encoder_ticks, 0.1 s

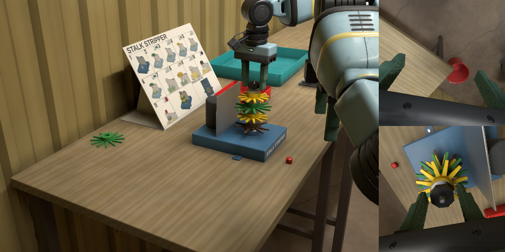R joints -9 137 36 83 126 -82 141, 553 -385 198, 0 0 -100, 85 -52 0, 45. L joints 137 18 -67 97 -70 115 -93, 428 57 287, 0 0 -100, 0 100 0, 110. Torso joints 343. Base. Camera 581 825 629, 12 -90 -42, -99 -12 -2
1950,3603,2457,2992,3479,1115,3656,45,3612,2252,1289,3150,1255,3357,986,110,343,0,0,2048

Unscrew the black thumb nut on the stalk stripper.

1955,3605,2449,2995,3484,1119,3702,7,3612,2253,1290,3151,1256,3357,987,110,343,0,0,2048
